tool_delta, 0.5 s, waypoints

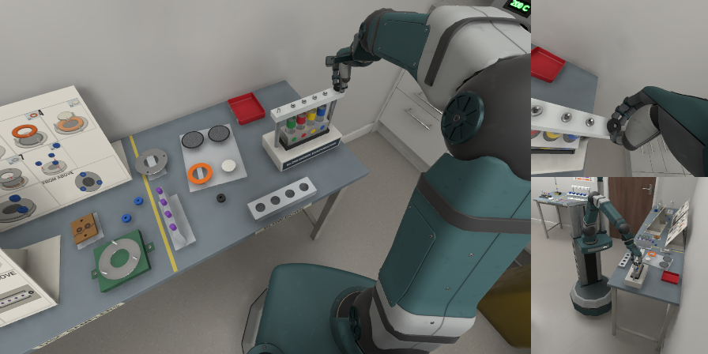R 213 456 595, 4 100 0, 0 0 100, 17, tips 9 32 123, 24 65 125, 6 64 124. Base. Camera 1462, 0 85 53, 100 0 0

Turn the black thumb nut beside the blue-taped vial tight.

R499500499498522532484t514526489i498488496m500490496 B500500500
